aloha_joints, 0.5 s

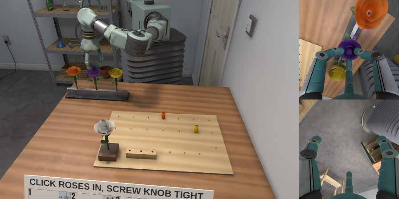R joints -1 136 7 108 -74 97 79, 348 -400 343, 0 0 -100, 0 100 0, 142, tips 0 -82 147, 71 41 147, -71 41 147. L joints 95 57 -78 115 -129 127 -47, 446 294 194, 7 1 -100, 50 -87 3, 29, tips 0 22 146, 20 -11 146, -19 -11 146. Torso joints 313. Base. Camera 492 1307 672, -28 -76 -58, -94 34 0
[1.659, 0.999, -1.368, 2.002, -2.256, 2.208, -0.816, 0.20, 0.000, 0.022, 0.146, 0.020, -0.011, 0.146, -0.019, -0.011, 0.146, -0.014, 2.377, 0.129, 1.892, -1.284, 1.693, 1.371, 1.00, 0.000, -0.082, 0.147, 0.071, 0.041, 0.147, -0.071, 0.041, 0.147, 0.313, 0.000, 0.000, 0.000]

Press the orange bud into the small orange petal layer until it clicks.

[1.724, 1.064, -1.371, 2.028, -2.234, 2.265, -0.852, 0.21, 0.000, 0.023, 0.146, 0.020, -0.012, 0.146, -0.020, -0.011, 0.146, -0.012, 2.377, 0.128, 1.893, -1.284, 1.693, 1.372, 1.00, 0.000, -0.082, 0.147, 0.071, 0.041, 0.147, -0.071, 0.041, 0.147, 0.313, 0.000, 0.000, 0.000]
